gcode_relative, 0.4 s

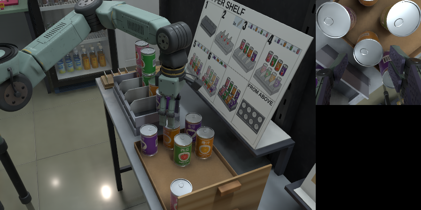R 665 -166 130, -1 0 -100, -71 -71 1, 64. Base. Camera 385 -776 655, 29 75 -59, 93 -37 -1

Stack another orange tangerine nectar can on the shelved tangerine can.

G91 G1 X0.0 Y-0.2 Z-25.1
